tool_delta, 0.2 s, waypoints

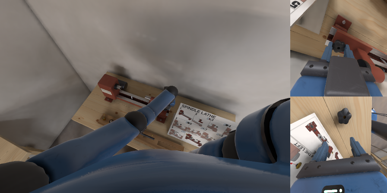R 458 880 65, -18 98 -6, -57 -15 -81, 70. L 148 827 385, -3 100 2, -99 -4 11, 39. Base. Camera 1718, 0 86 50, 100 0 0

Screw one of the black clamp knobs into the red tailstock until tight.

R500500500 L502501500499500503525 B500500500
